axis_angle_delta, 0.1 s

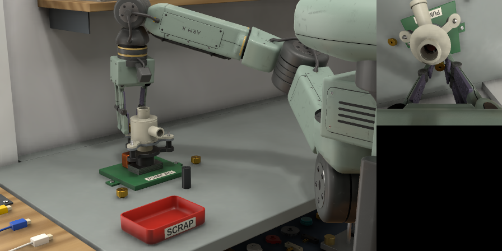R 798 1 109, 7 1 -100, 27 96 3, 24. Camera -213 703 444, 73 -63 -27, -65 -76 -1

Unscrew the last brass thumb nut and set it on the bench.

position: 1.6 0.1 0.1; rotation: -0.28 -0.96 -0.01 3.6
